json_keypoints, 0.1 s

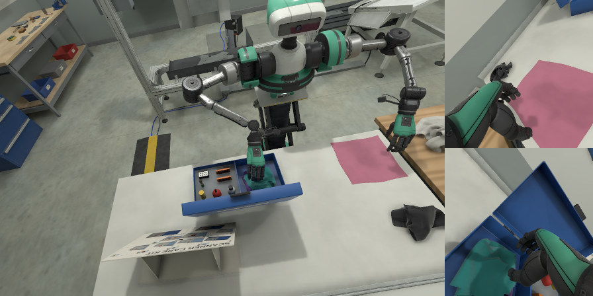R 502 -263 954, 19 -16 -97, 98 -1 19, 46, tips 15 16 124, 21 77 125, 4 77 125, -13 78 122, -28 80 109. L 462 360 953, 1 -1 -100, -91 41 -1, 72, tips 15 -3 125, 21 -90 126, 4 -90 125, -12 -91 122, -27 -89 109. Base. Camera 974 -364 1781, -62 -4 -78, 12 98 -14
{"right": {"points": [480.1, -243.2, 1069.9, 470.0, -262.5, 947.4, 534.7, -263.4, 960.0], "thumb": [14.8, 16.3, 124.2], "index": [21.1, 77.1, 125.1], "middle": [3.9, 77.3, 125.2], "ring": [-12.7, 77.8, 121.7], "little": [-28.0, 79.6, 109.1]}, "left": {"points": [461.5, 360.8, 1073.4, 420.2, 378.9, 953.1, 504.5, 341.5, 953.8], "thumb": [14.8, -3.1, 124.6], "index": [21.0, -90.3, 125.5], "middle": [4.0, -90.3, 125.4], "ring": [-12.5, -90.6, 121.7], "little": [-26.5, -88.9, 109.2]}, "base": [0.0, 0.0, 0.000]}

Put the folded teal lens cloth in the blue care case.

{"right": {"points": [481.6, -238.1, 1048.3, 478.4, -263.7, 926.5, 542.6, -264.4, 943.0], "thumb": [15.0, 15.9, 124.2], "index": [21.1, 77.7, 125.1], "middle": [4.0, 77.4, 125.2], "ring": [-12.6, 78.2, 121.7], "little": [-27.9, 79.8, 109.0]}, "left": {"points": [461.8, 360.7, 1073.3, 420.2, 378.9, 952.9, 505.0, 341.2, 953.7], "thumb": [14.5, -2.8, 124.6], "index": [21.0, -90.5, 125.5], "middle": [4.1, -90.5, 125.4], "ring": [-12.5, -90.7, 121.7], "little": [-27.3, -92.4, 107.8]}, "base": [0.1, 0.0, 0.000]}
